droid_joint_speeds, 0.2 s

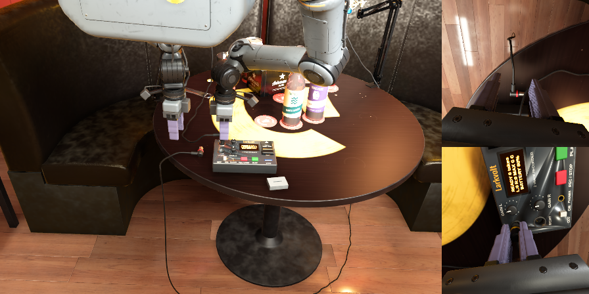R joints 32 14 -68 79 -74 -53 33, 349 -33 839, 0 1 -100, -98 -21 0, 17. L joints 59 27 -110 100 -59 -33 73, 301 113 855, 0 0 -100, 100 8 0, 50. Torso joints 759. Camera -668 -276 1510, 80 20 -57, 25 -97 1

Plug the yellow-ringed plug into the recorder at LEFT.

[0.00, -0.01, -0.01, -0.03, 0.04, 0.01, -0.04, 1.00, 0.00, 0.00, 0.00, 0.00, 0.00, 0.00, 0.00, 0.47, 0.000]
